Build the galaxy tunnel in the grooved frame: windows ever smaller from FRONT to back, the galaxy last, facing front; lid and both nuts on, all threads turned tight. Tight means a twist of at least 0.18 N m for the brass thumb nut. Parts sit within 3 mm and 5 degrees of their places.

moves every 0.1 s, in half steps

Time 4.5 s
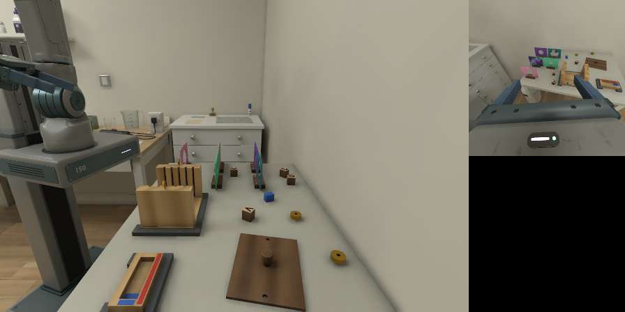C519 R400507392588539526529498404110e355424441

hold
B502500505
B509500519
B517501538
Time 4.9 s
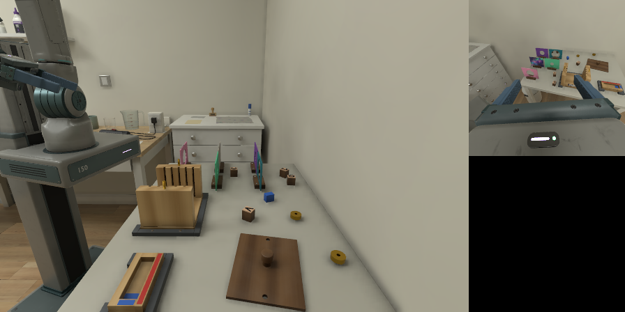C519 R403507393587539529532498405110e357424441

B524501554
R504500501 B528502561
B529502563
B527502559
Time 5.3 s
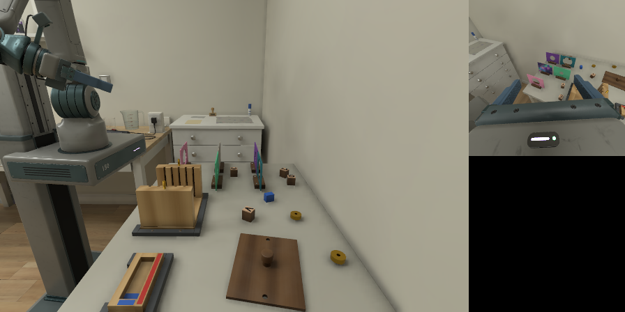C519 R425507403580539545549498413110e369424441

B523501547
B516501532
B507500515
R496500499
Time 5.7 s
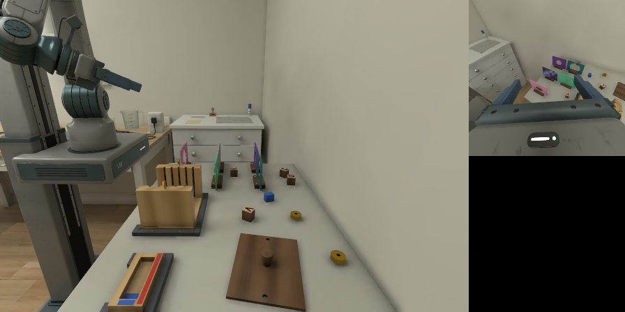C519 R435508409576540551557498418110e377424443

hold
hold
hold
hold
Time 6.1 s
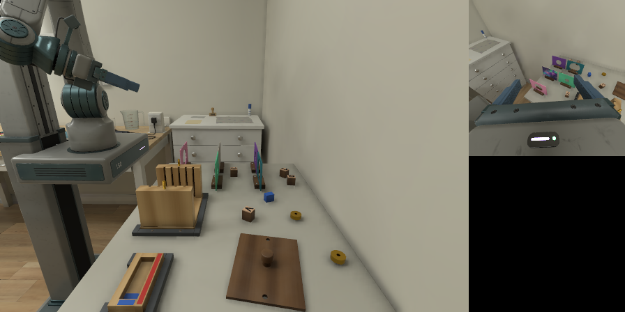C519 R434508408576539551556498417110e377424442

R514504501500498500500
R534508503496494501500
R556514506487478503500
R568520509480460507500
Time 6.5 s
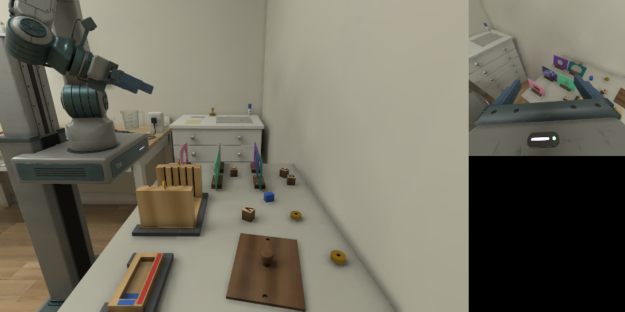C519 R443510409569544557566494425110e379425439

R564522508475448508500
R552520507472444505500
R540516506472442503500
R534514504472440503500
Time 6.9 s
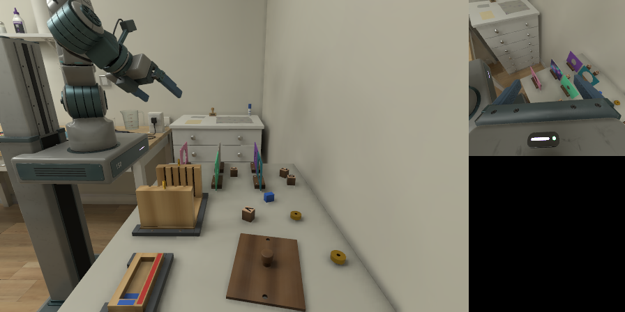C519 R453514411543558569589486456110e387426429

R534516503475440502500
R532516502475440500500
R533514500478440498500
R533514500480438499500
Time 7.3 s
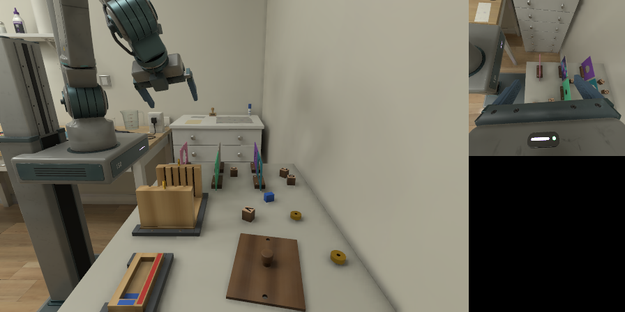C519 R461517411506573569598483510110e397430421

R533514498482438499500
R534514496482438498500
R534514496482438498500
R534512496484438498500
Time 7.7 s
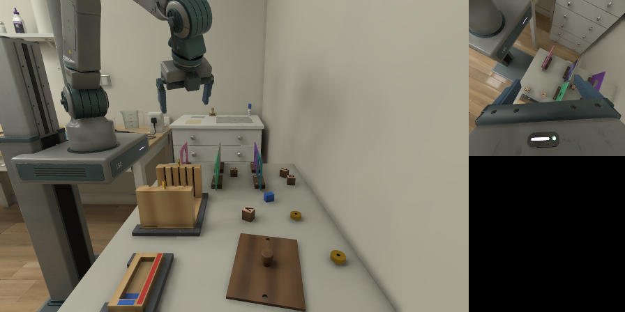C519 R468521411477581554582486556110e409435416

R534512494486436499500e551528486
R534514494486436499460e550528490
R537514493488436499460
R539512493488436499460
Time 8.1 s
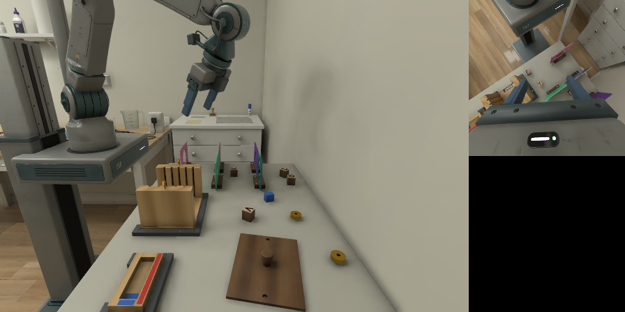C519 R476524409457585529545493589070e420441415

R539514493489436501470
R537512493489436501500
R539514491489436501500
R541512492491434504500
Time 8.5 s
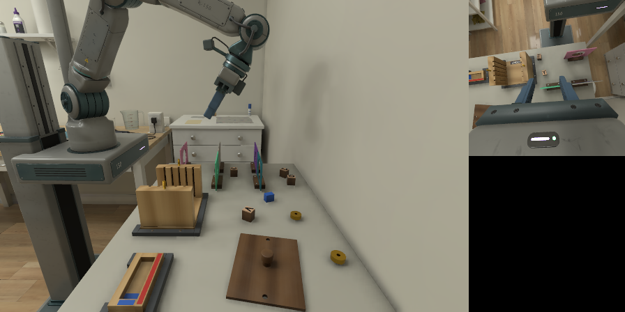C519 R485527408449586499498500600050e430447417

R543512492491434504500
R543514492490436506500
R543514492490436506500
R545514493488436505500
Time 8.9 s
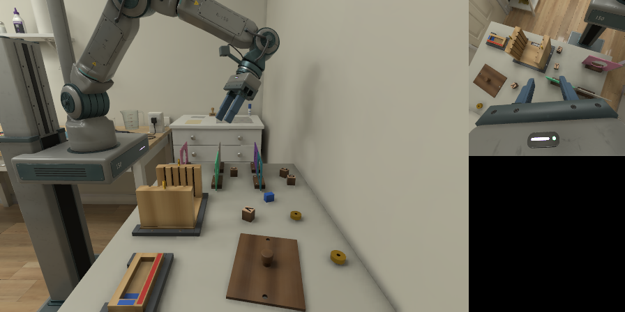C519 R494530406453583468451506587050e438451422

R545514493488436507500e519510515
R545514493487436509500e515510512
R547514493487436509500
R549516496487436509500
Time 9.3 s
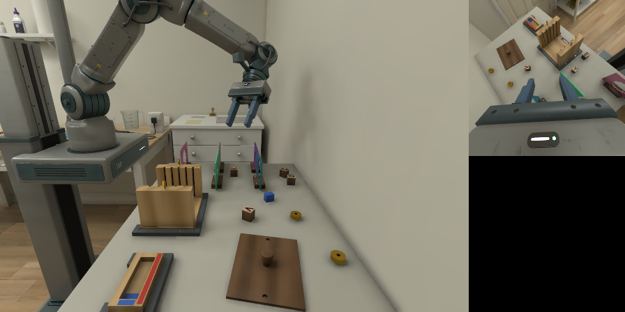C519 R505533404470576442415507553050e441453425

R552518497487436511500
R559522496484438513500
R566534498485442511500
R568544501485450509500
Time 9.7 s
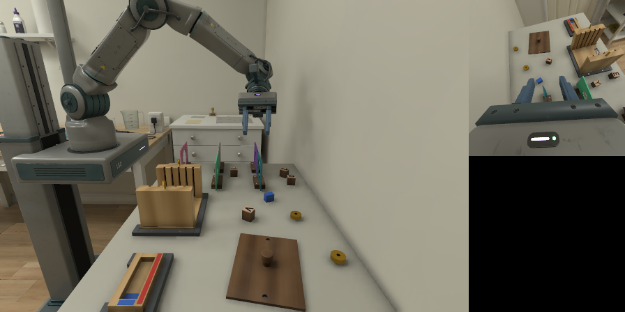C519 R516538404491568427401503515050e445456429

R547546502490468506500
R525536500496486501500
R509518498
hold
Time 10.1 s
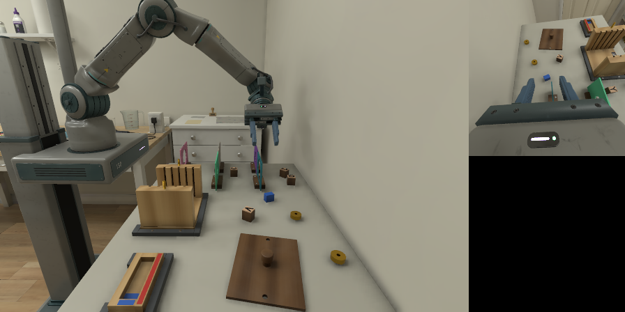C519 R523546404501564424400501499050e450461430

R500500500500500500500
hold
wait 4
R496514499500500500465
R492528498e506512491
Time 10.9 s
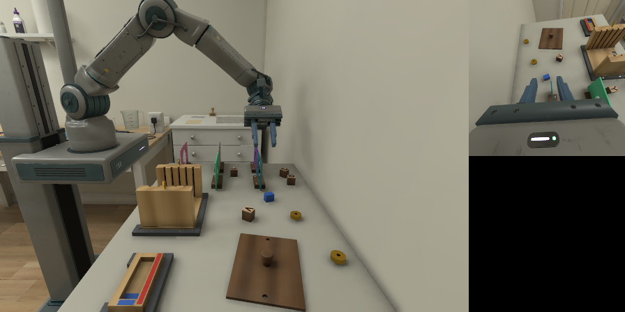C519 R522548404501564423400501499024e450461430

R490540498500500502500e511516490
R490544498501500502500e512518493
R494546500
R494542500
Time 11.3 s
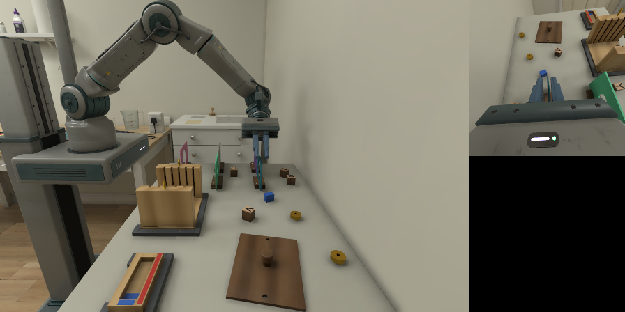C519 R521557403500565424400499499015e452465428

R496532501
R500518500
R500508500
hold
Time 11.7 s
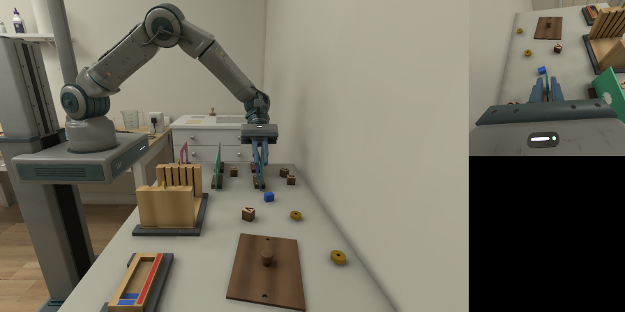C519 R520561403500565424400499499015e454467428

hold
R500500500500500502485
hold
R500500500500500500500
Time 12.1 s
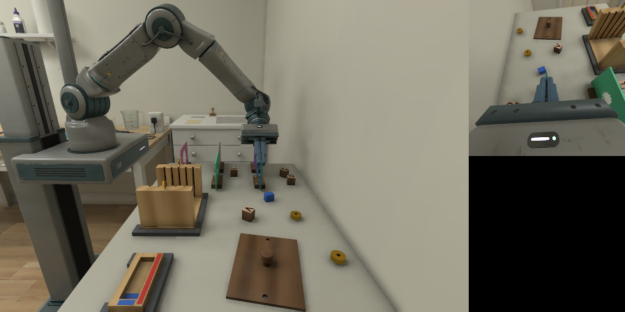C519 R520561403500565424400499499002e454467428

hold
hold
hold
R500484500
R497466497
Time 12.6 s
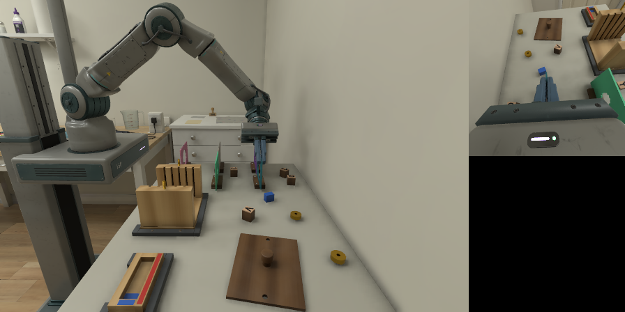C519 R520558403500565424400499499002e454466428

R477446486
R456434470
R437434457
R424440450e427432477
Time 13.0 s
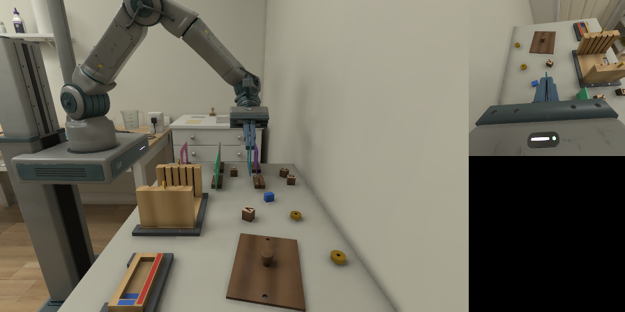C519 R510545396500565424400499499002e443454427

R419446446e422436480
R415450445e418440490
R413456445e419444496
R413458443
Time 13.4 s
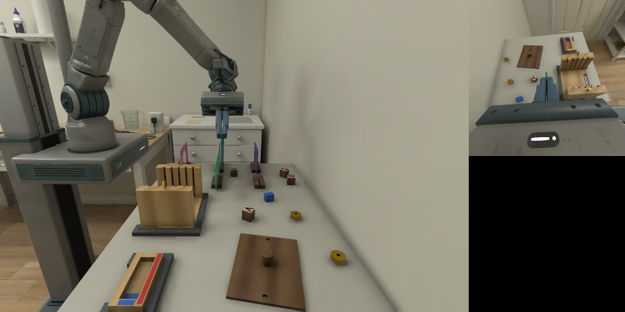C519 R491534384500565424400499499002e425441424

R412464441
R411468443
R409474442
R410482440
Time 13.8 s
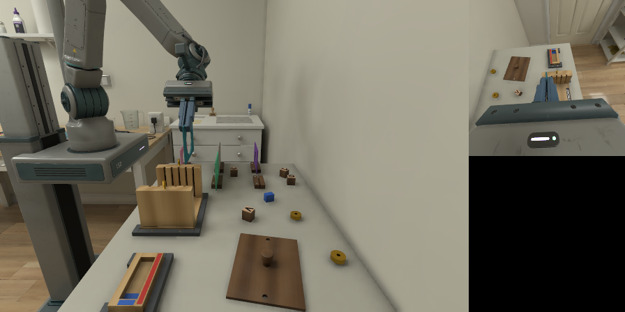C519 R472528372501565424400500499002e408432427

R412500441
R421516447
R447528466
R475532485
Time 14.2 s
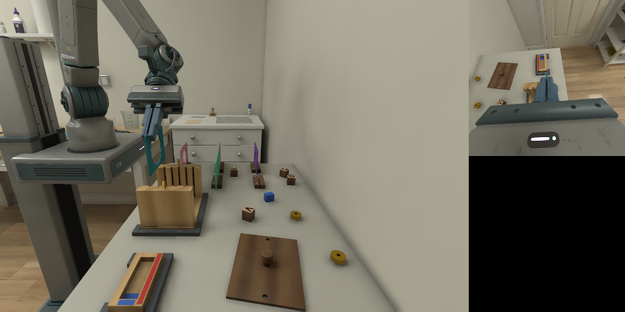C519 R457532362500565424400500499002e400429428

R495522497
hold
R500500500
hold
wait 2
